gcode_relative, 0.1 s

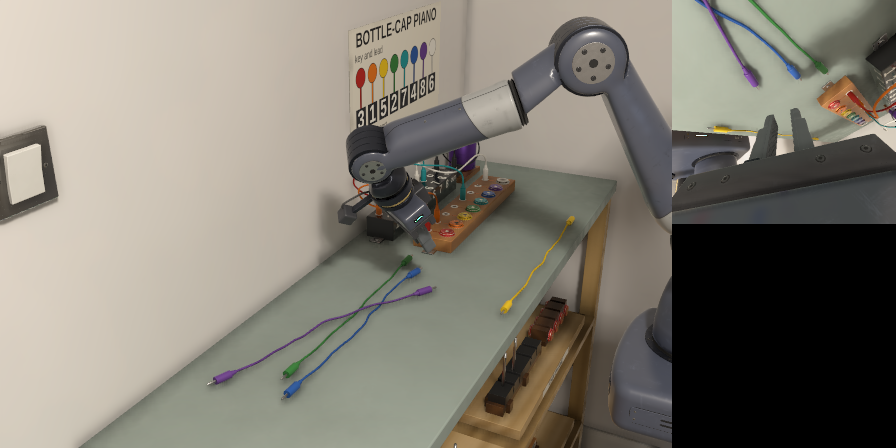R 505 89 912, -17 -54 -82, 83 -52 17, 20. Base. Camera 30 1211 1467, 46 -80 -40, -87 -49 -2

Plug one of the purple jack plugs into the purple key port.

G91 G1 X0.1 Y12.3 Z-7.4 A-1.9 B2.8 C2.1 S20.3
